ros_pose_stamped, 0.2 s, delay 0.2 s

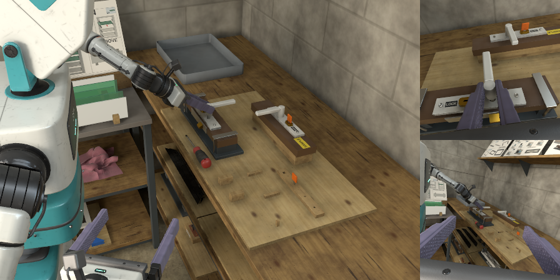R 266 -304 311, 42 90 -7, 91 -42 5, 128. L 532 399 127, 80 17 -58, 20 -98 -1, 21. Base. Camera 268 -974 933, 16 82 -56, 98 -19 0
right_pose: {position: {x: 0.2659, y: -0.3044, z: 0.3114}, orientation: {x: -0.606, y: -0.409, z: -0.584, w: 0.353}}
right_gripper: {position: 0.1280}
left_pose: {position: {x: 0.5318, y: 0.3992, z: 0.1270}, orientation: {x: -0.884, y: -0.089, z: -0.456, w: 0.050}}
left_gripper: {position: 0.0206}
base: {forward: 0.0000, left: 0.0000, turn_left: 0.000}

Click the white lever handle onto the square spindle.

right_pose: {position: {x: 0.2659, y: -0.3042, z: 0.3113}, orientation: {x: -0.607, y: -0.408, z: -0.584, w: 0.352}}
left_pose: {position: {x: 0.5311, y: 0.3990, z: 0.1166}, orientation: {x: -0.884, y: -0.089, z: -0.457, w: 0.049}}
left_gripper: {position: 0.0000}
base: {forward: 0.0001, left: 0.0000, turn_left: 0.000}
